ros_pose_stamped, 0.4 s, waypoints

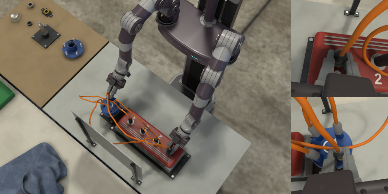R 542 -204 161, 71 5 -70, 8 -100 1, 16. L 570 248 136, 69 -6 -72, -7 -100 1, 22. Base. Camera 989 453 1852, -31 -27 -91, -64 77 -1
right_pose: {position: {x: 0.5420, y: -0.2043, z: 0.1609}, orientation: {x: -0.922, y: -0.040, z: -0.386, w: 0.010}}
right_gripper: {position: 0.0162}
left_pose: {position: {x: 0.5699, y: 0.2477, z: 0.1362}, orientation: {x: 0.928, y: -0.032, z: 0.371, w: 0.018}}
left_gripper: {position: 0.0217}
base: {forward: 0.0000, left: 0.0000, turn_left: 0.000}

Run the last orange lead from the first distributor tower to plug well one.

right_pose: {position: {x: 0.5421, y: -0.2035, z: 0.1626}, orientation: {x: -0.926, y: -0.040, z: -0.375, w: 0.013}}
right_gripper: {position: 0.0000}
left_pose: {position: {x: 0.5711, y: 0.2477, z: 0.1379}, orientation: {x: 0.933, y: -0.033, z: 0.357, w: 0.014}}
left_gripper: {position: 0.0000}
base: {forward: 0.0008, left: 0.0003, turn_left: 0.000}
